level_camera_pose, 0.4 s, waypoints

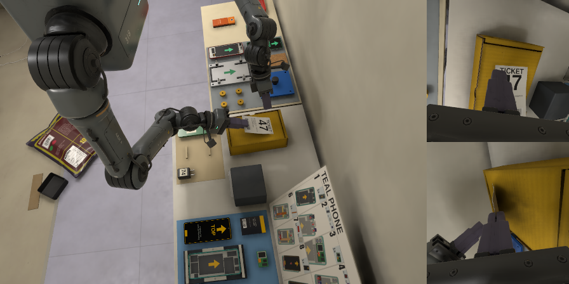R -13 981 654, 90 42 10, -42 91 -5, 0. L 77 966 719, 14 93 -33, 10 -34 -93, 0. Base. Camera 1868, -11 85 51, 99 13 0
R497745413590542510458591495000 L519741430514593467510466407000 B500500500

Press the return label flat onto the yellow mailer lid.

R495750413590543510458591495000 L520749415
